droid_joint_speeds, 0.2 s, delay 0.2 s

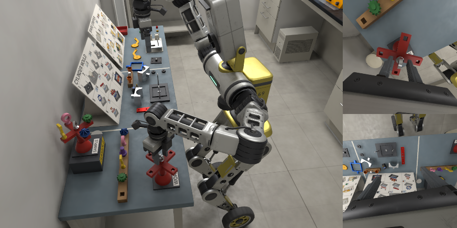R joints 161 30 -126 84 -34 105 -138, 360 -181 362, 0 0 -100, 0 100 0, 110. L joints 129 55 -116 105 -69 91 -9, 417 269 141, 0 0 -100, -80 -60 -1, 38. Torso joints 336. Base. Camera 511 887 915, -17 -72 -67, -96 26 -4

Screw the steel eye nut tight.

[0.00, 0.00, 0.00, 0.00, 0.00, 0.00, 0.00, 0.00, 0.00, 0.00, 0.00, 0.00, 0.00, 0.00, 0.00, 1.00, 0.000, 0.000, 0.000, 0.00]
